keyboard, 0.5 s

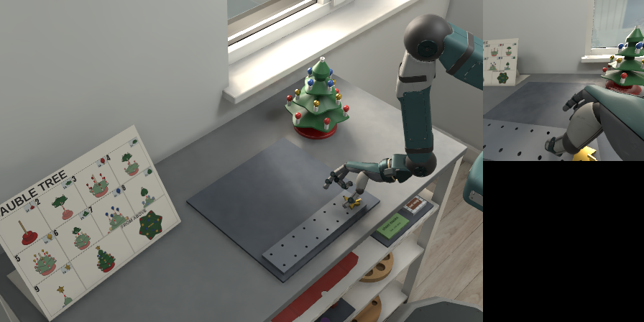R 257 1125 1063, -60 71 -37, -56 -4 83, 41, tips 15 10 124, 15 89 126, 7 44 75. Camera 1195, 0 68 73, 100 0 0

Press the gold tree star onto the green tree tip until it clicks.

> d74 f6 w27 k4 e9 j1 x13 thumb 0 1 0 index 0 -10 0
